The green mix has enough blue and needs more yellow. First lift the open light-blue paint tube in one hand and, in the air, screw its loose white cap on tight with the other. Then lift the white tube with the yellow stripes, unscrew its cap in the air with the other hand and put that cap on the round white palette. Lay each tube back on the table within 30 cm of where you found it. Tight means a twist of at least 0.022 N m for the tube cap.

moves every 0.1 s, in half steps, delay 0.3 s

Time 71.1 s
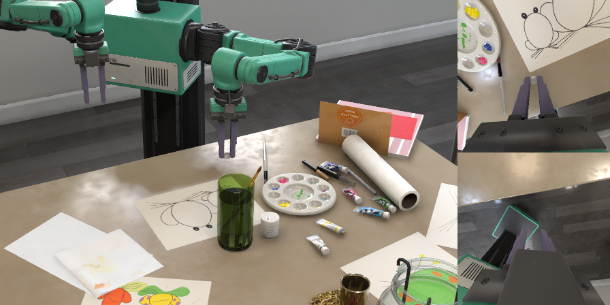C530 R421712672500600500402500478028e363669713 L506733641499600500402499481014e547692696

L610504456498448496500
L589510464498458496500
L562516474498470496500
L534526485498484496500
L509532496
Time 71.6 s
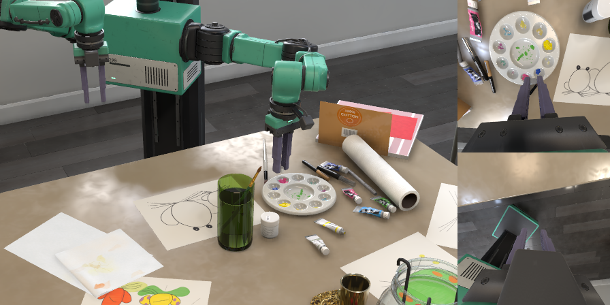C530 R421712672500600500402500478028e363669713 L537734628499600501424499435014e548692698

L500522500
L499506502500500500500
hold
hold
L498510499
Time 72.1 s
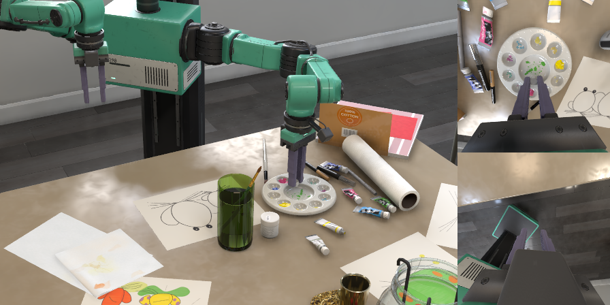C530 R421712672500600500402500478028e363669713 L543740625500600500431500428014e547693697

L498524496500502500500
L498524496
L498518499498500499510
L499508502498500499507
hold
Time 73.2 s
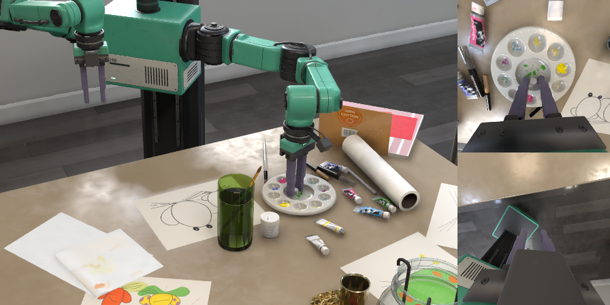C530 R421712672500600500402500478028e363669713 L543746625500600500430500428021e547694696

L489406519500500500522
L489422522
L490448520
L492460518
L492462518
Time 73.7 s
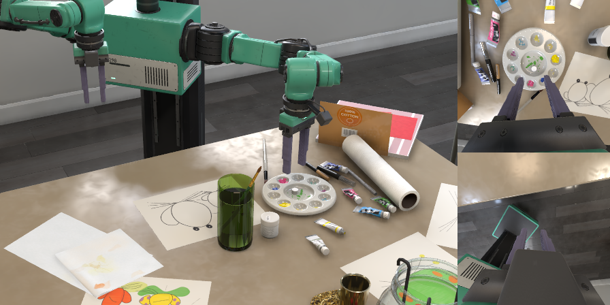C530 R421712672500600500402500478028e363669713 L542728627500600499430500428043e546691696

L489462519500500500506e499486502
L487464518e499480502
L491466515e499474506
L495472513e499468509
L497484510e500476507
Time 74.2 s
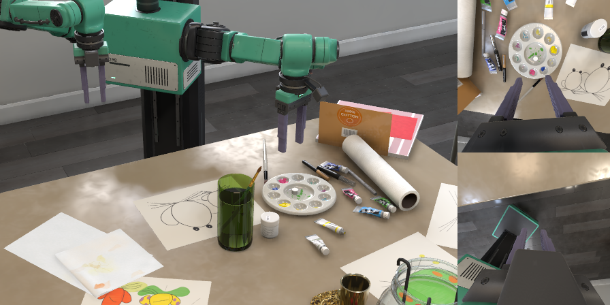C530 R421712672500600500402500478028e363669713 L539718632500600500430500428049e547689697

hold
hold
hold
hold
hold
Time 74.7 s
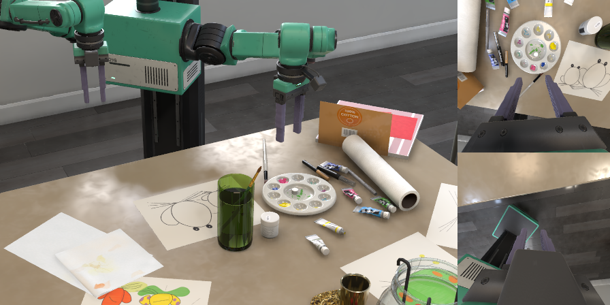C530 R421712672500600500402500478028e363669713 L539713634500600500430500428049e547684699

hold
hold
hold
hold
hold
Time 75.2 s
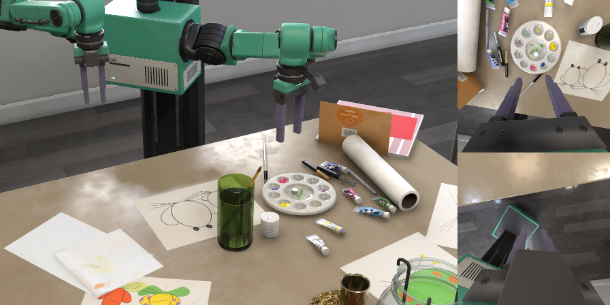C530 R421712672500600500402500478028e363669713 L539713634500600500430500428049e547684699

hold
hold
hold
hold
hold
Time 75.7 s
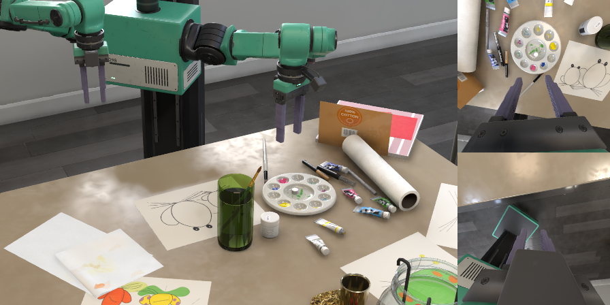C530 R421712672500600500402500478028e363669713 L539714634500600500430500428049e547684699

done
